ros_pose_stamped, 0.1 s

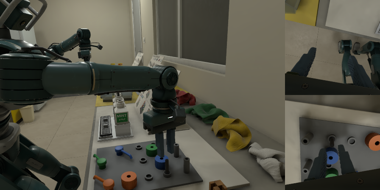R 463 -464 96, 0 -2 -100, -98 -18 0, 24. L 344 286 252, 1 0 -100, -18 -98 0, 65. Base. Camera 241 -903 392, 33 91 -26, 93 -36 -5
right_pose: {position: {x: 0.4632, y: -0.4640, z: 0.0959}, orientation: {x: 0.767, y: -0.641, z: 0.007, w: 0.008}}
right_gripper: {position: 0.0240}
left_pose: {position: {x: 0.3439, y: 0.2862, z: 0.2521}, orientation: {x: 0.996, y: -0.088, z: 0.003, w: 0.001}}
left_gripper: {position: 0.0651}
base: {forward: 0.0000, left: 0.0000, turn_left: 0.000}

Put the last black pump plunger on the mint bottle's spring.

right_pose: {position: {x: 0.4632, y: -0.4678, z: 0.0951}, orientation: {x: 0.767, y: -0.642, z: 0.007, w: 0.006}}
left_pose: {position: {x: 0.3438, y: 0.2864, z: 0.2521}, orientation: {x: 0.996, y: -0.088, z: 0.003, w: 0.001}}
